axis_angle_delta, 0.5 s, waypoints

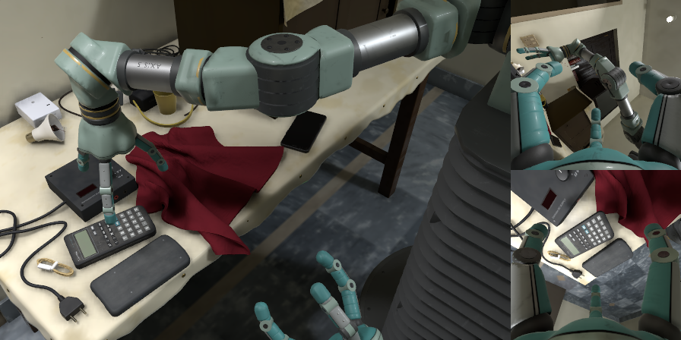R 537 -571 797, 1 -1 -100, -22 97 -1, 142, tips 0 -82 147, 71 41 147, -71 41 147. L 533 -171 871, 0 -80 61, 29 58 76, 107, tips 0 62 147, 54 -31 147, -53 -31 147. Camera 841 18 1431, -54 -47 -70, -67 75 1

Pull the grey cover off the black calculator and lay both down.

done
